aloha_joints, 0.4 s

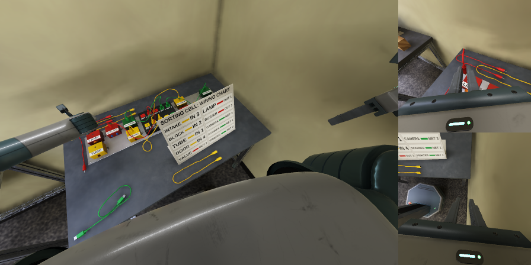R joints 106 127 -82 135 -83 97 4, 228 -582 1147, 25 2 -97, 8 -100 0, 28. L joints 67 51 -93 106 -161 92 112, 679 450 956, 54 60 -59, 74 -67 0, 13. Torso joints 815. Base. Head -19 58. Camera 118 -23 1525, 49 -17 -85, -33 -95 0
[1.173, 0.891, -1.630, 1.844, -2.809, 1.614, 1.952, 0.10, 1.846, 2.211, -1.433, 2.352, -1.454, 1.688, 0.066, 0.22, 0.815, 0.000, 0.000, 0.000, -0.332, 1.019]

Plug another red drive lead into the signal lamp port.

[1.235, 0.715, -1.897, 1.651, -2.866, 1.634, 2.195, 0.00, 1.847, 2.213, -1.432, 2.353, -1.453, 1.689, 0.065, 0.22, 0.815, 0.000, 0.000, 0.000, -0.332, 1.019]
